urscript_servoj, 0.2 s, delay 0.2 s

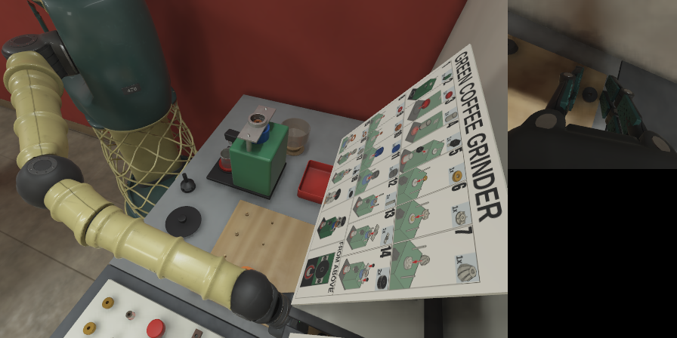R joints 85 8 78 44 -78 -31 -9, 1117 95 800, 55 48 -68, 65 -76 0, 40. Torso joints 560. Camera 1130 -86 1491, -56 35 -75, 55 84 -2
servoj([1.4843, 0.1437, 1.3686, 0.7703, -1.3538, -0.5456, -0.1615])
rq_move(163)
set_torso([0.560])

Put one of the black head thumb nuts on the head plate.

servoj([1.4847, 0.1452, 1.3674, 0.7737, -1.3540, -0.5449, -0.1599])
rq_move(222)
